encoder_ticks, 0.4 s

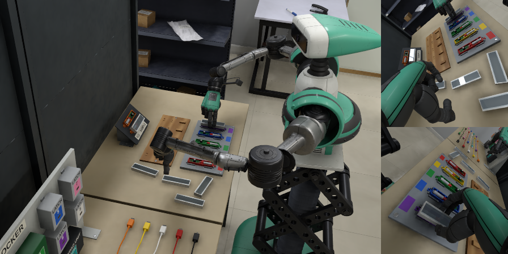R joints 75 61 -85 110 108 -54 -54, 409 -125 879, -2 5 -100, -2 100 5, 26, tips 15 26 124, 24 67 126, 6 67 125, -10 42 56, -22 41 51. L joints 98 70 -98 88 126 -69 -71, 491 311 958, 0 0 -100, -17 98 0, 25, tips 16 -19 106, 16 -74 108, 7 -44 74, -10 -40 66, -21 -39 59. Torso joints 265. Base. Camera 194 1429 1946, 16 -80 -57, -97 -24 6
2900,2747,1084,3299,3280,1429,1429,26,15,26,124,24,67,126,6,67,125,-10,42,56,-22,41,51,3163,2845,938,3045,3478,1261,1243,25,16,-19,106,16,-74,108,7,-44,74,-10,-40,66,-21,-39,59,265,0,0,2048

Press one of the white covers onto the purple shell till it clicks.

2897,2745,1083,3296,3279,1431,1426,11,15,39,121,23,59,123,6,61,123,-10,43,56,-21,41,50,3163,2845,938,3044,3478,1261,1242,25,16,-19,107,16,-74,108,7,-44,74,-10,-40,66,-21,-39,59,265,0,0,2048
